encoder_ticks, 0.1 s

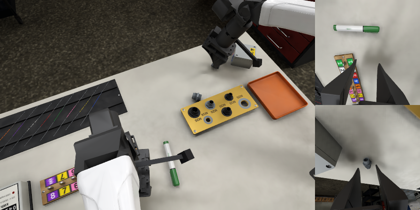R joints 8 44 63 54 83 -20, 547 -225 37, 30 17 -94, -49 87 1, 38. L joints 10 3 106 70 90 72, 321 210 100, 0 -1 -100, -88 47 -1, 51. Camera 241 217 612, 42 -23 -88, -52 -85 -3
2138,2544,2770,2666,2988,1820,38,2162,2083,3258,2848,3067,2865,51

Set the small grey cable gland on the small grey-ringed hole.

2139,2544,2799,2630,2988,1820,38,2162,2083,3258,2848,3067,2865,51
